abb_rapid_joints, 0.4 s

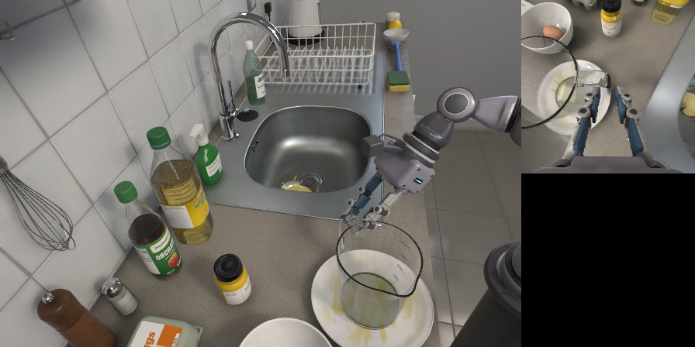R joints 19 -30 111 34 68 124, 324 18 1022, 52 37 -77, 52 -85 -5, 26. Camera 330 412 1479, 28 -70 -65, -95 -27 -12
MoveAbsJ [19.1,-30.2,111.5,34.0,68.0,123.8], vmax, fine, tool0;
g_MoveTo 25.8;

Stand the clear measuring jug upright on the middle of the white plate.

MoveAbsJ [29.1,-39.4,90.2,36.9,73.8,115.1], vmax, fine, tool0;
g_MoveTo 57.8;
